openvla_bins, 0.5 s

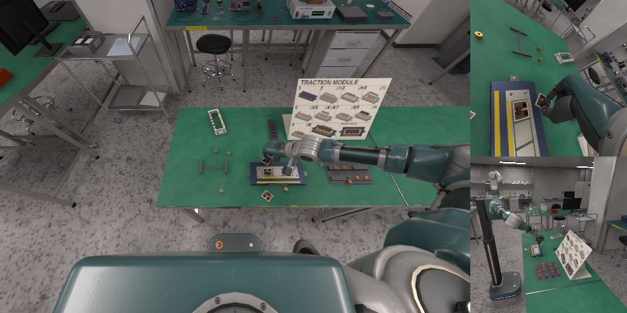R 152 11 710, 0 43 90, -79 -56 26, 0, tips 15 34 124, 16 56 125, 7 44 71, -10 41 63, -21 39 57. Base. Head 0 60. Camera 690, 0 -50 -87

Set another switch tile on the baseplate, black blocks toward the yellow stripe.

136 136 123 129 150 165 0 128 128 128 128 128 128 128 128 128 128 128 128 128 128 128 128 128 128 128 128
